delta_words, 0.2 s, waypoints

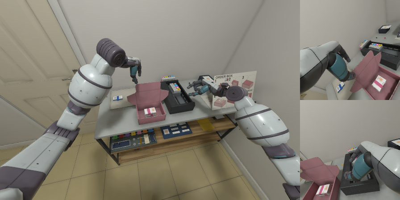R 287 452 552, -79 60 17, 11 -13 99, 28, tips 22 25 153, 22 91 154, 8 54 93. L -78 342 548, 11 98 15, -24 18 -95, 28, tips 21 -24 153, 22 -91 155, 9 -54 93. Base. Head 0 45. Camera 699, 0 70 71, 100 0 0

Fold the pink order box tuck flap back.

R left 31 down 3 away 28 tipnear 3 ccw 5 tipright 2 close 1t500500500i499500500m500499500 L right 23 down 10 away 15 tipaway 2 ccw 8 tipright 4 open 1t500500500i500500500m501500500 B500500500
